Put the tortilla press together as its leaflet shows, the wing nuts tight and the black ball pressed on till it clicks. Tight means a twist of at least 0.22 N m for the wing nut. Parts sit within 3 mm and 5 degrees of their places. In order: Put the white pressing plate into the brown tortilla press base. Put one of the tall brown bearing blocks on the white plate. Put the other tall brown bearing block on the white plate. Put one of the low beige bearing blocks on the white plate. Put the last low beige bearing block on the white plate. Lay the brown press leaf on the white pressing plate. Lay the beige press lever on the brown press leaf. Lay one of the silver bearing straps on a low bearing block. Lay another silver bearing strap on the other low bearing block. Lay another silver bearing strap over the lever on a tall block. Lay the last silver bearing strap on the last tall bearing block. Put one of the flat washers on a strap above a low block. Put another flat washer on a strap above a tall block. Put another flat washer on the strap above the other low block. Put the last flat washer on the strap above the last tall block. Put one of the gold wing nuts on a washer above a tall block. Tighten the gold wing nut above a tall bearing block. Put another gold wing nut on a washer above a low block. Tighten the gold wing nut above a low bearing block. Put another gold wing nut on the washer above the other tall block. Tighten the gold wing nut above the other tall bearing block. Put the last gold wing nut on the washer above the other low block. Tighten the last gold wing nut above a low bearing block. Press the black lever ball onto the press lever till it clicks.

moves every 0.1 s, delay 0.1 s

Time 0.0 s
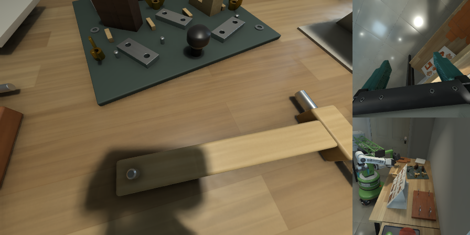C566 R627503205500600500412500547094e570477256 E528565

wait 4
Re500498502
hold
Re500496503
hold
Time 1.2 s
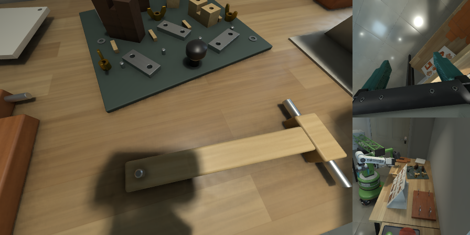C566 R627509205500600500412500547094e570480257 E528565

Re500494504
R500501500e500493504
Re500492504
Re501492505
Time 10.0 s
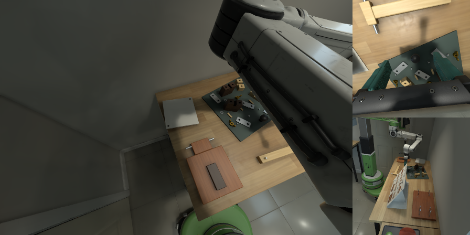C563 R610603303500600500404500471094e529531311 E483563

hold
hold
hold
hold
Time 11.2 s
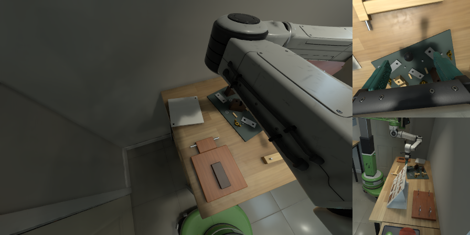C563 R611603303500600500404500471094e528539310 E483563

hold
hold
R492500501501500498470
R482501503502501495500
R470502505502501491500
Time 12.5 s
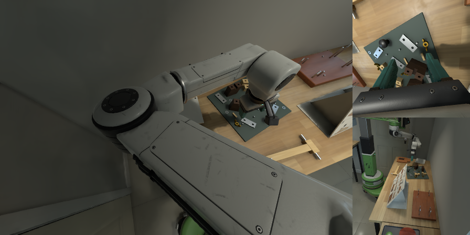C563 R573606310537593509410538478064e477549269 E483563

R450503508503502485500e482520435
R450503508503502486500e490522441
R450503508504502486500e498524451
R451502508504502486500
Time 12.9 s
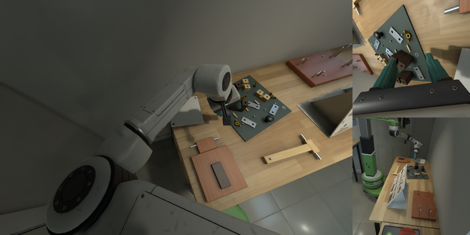C563 R552607313555582512420557482064e469558241 E483563

R450503508503502485500
R450502508503502485500
R450502508503503486500
R450502508503503486500e505509502
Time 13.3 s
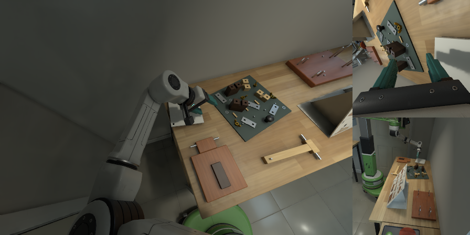C563 R531608316572568514434574487064e471568228 E483563

R450502508502502486500
R450501508502502486500
R451501507502502486500
R453502507502502487500
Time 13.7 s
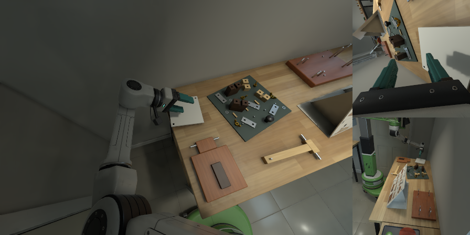C563 R509609320585550513450586492064e474571231 E483563

R457503507502502488500
R469509505501502492500
R482517503500501495500
R493518502
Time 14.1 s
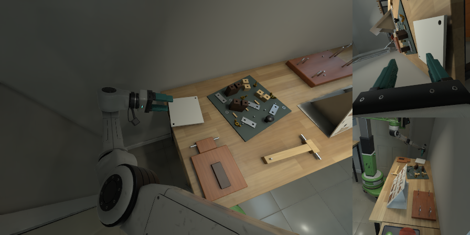C563 R491611322593534513466594496064e477572244 E483563

R499515502
R501508501
hold
hold
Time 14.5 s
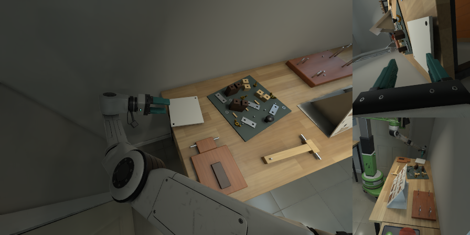C563 R489617323594532512468595496064e479573250 E483563

hold
hold
R502507499e500500500
R504514497e502503501
R507518497
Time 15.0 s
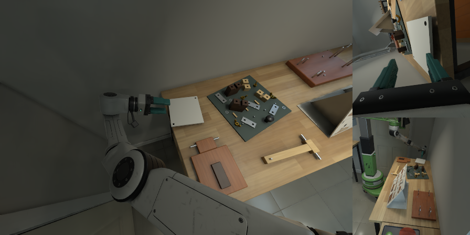C563 R490618323594533512468595496064e479573250 E483563

R509519497
R510513498
R510506500
R510501501
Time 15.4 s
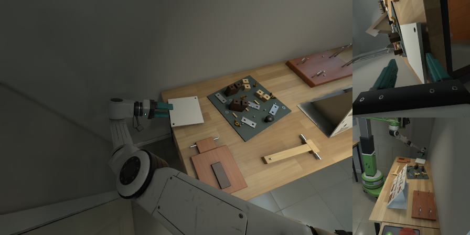C563 R493625321594532512468595496064e482577250 E483563

R509500501
hold
hold
hold
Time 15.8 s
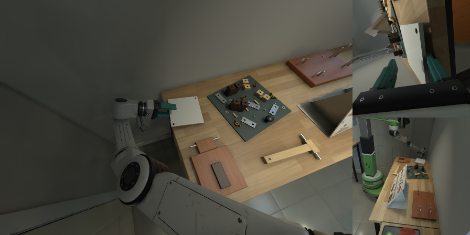C563 R496625322594533512468595496064e482578248 E483563

R500495500500500500480
R500491500
R500491500
R500493500
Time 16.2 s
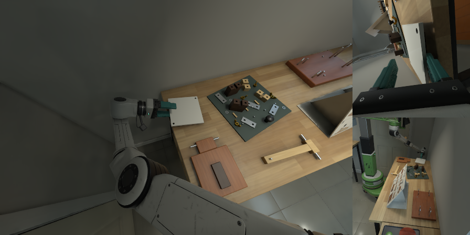C563 R496623322594533512468594496064e481577247 E483563

hold
R500498500
hold
hold
hold
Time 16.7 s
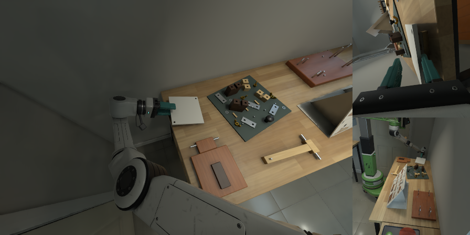C563 R496622322594533512468595496044e480577246 E483563

hold
R500499500500500500460
R500499500500500500460
R500499500500500500460
hold
R500500499500500500466
hold
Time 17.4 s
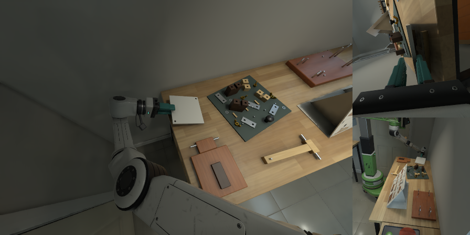C563 R496622322594533512468595496021e480577246 E483563

hold
R500499500
hold
hold
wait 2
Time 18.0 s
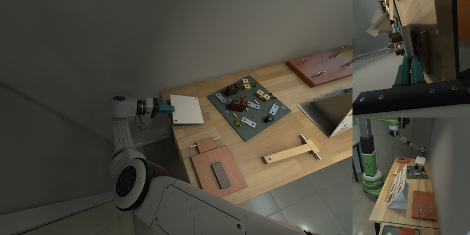C563 R496622322594533512467594496008e480577246 E483563

R500492500
R500484500
R500473500e490490489
R500466500e489488488
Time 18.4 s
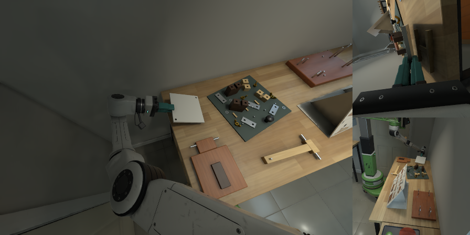C563 R496618322593533512467594496008e479576245 E483563

R500462499e490488489
R500463500e492489491
R500468500e493490493
R500474500e494492495
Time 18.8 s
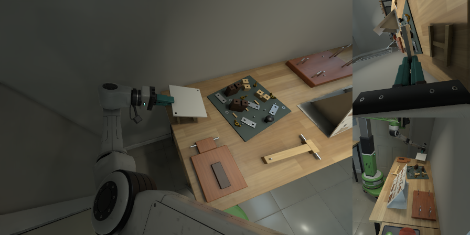C563 R496603322593533512467594496008e475571240 E483563

R500481500e496494496
R500487500
R501493500
hold
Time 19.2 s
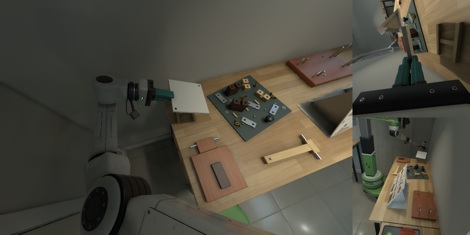C563 R496596322594533512467594495008e473568238 E483563

hold
hold
B500498500
B500493500
B500487500
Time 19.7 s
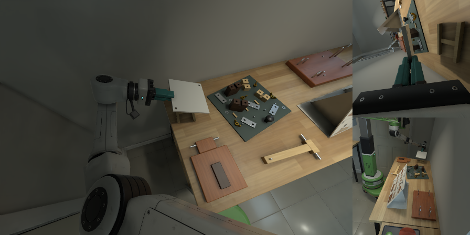C563 R496595322594533512467594496008e473568238 E483563

B500480500
B500472500
B500465500
B501460500
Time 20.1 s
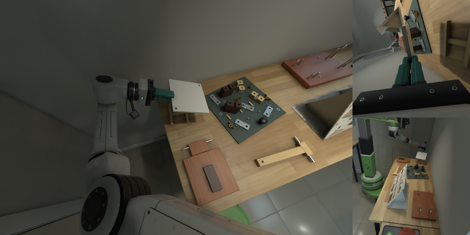C563 R496595322594533512467594496008e471568238 E483563

B501454500
B500448500
B500443500
B500439500
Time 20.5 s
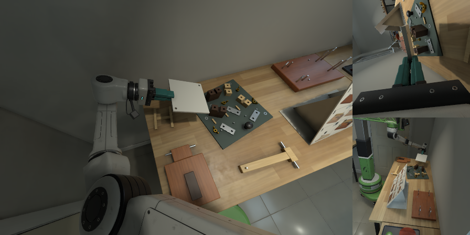C563 R496595322594533512467594496008e470568237 E483563

B501436500
R500499499501500499500 B501433500
B500431500
B500430499
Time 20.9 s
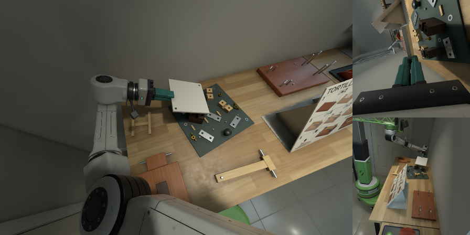C563 R496596322594533512468594496008e469568237 E483563

B500429499
B501429500
B501431500
B500433500
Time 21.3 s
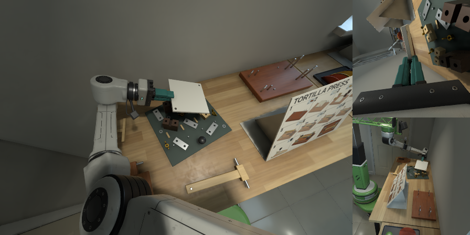C563 R496596322594533512468595496008e469568237 E483563

R500499500 B500436500
B501439500
B501443500
B500447500
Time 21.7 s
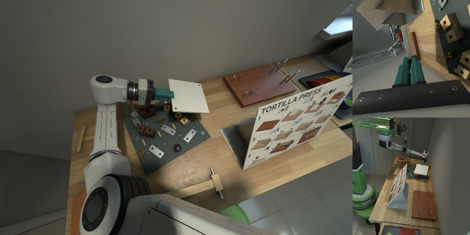C563 R496596322594533512468595496008e470568237 E483563

B500453500
B500459500
B500465500
B500471500
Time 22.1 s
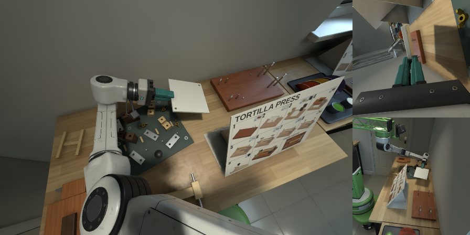C563 R496596322594533512468595496008e471568238 E483563

B500478499
B500486500
B500493500
hold
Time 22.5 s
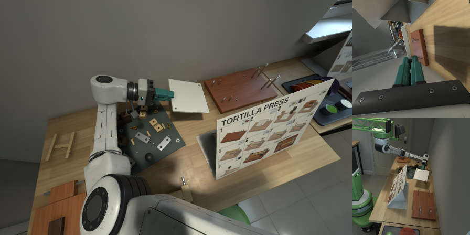C563 R496596322594533512467594496008e472568238 E483563

hold
hold
R504492501
R509486503500499500500
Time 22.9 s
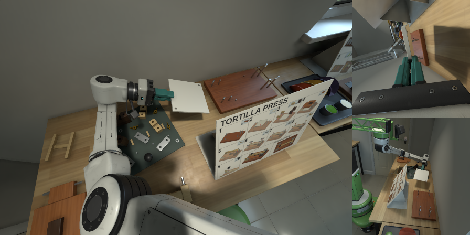C563 R496595322594533512468595496008e473568238 E483563

R520488508
R531495512500498500500
R538499514500497500500e504508499
R537500514500497501500
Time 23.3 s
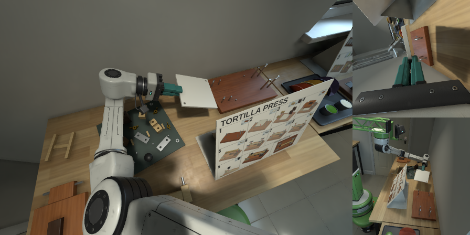C563 R506592326593534514467594495008e473569237 E483563

R537500514500497501500
R538500515500497501500
R538499514500497501500e504506506
R537499514500498500500e504504508
